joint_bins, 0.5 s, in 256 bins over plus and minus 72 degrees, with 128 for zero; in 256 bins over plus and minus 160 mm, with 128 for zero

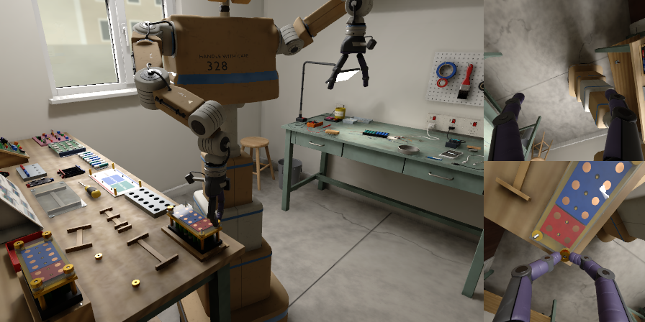R joints 64 12 -81 50 -74 -21 -19, 440 -198 893, 0 0 -100, -78 62 0, 10, tips 0 -13 145, 0 14 146. L joints 135 39 -116 108 -84 33 -117, 362 304 1242, 0 0 -100, 0 -100 0, 126, tips 0 75 146, 0 -74 147. Torso joints 665. Base. Camera 1157 -440 1371, -85 38 -36, 41 91 0

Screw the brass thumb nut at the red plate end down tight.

127 127 131 126 127 126 138 0 128 128 128 128 128 128 128 128 128 128 128 128 128 255 128 128 128 128 128 128 128 128 128 128
